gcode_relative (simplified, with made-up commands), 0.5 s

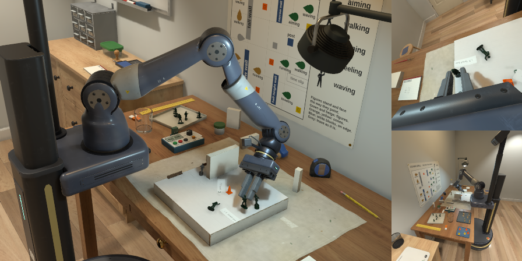R 327 -373 102, -73 -24 -64, -14 97 -19, 19. Base. Camera -451 -1126 861, 54 71 -45, 80 -60 2

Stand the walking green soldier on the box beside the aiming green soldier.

G91 G1 X-0.7 Y1.2 Z-4.2 A0.0 B0.0 C-1.0 S18.4
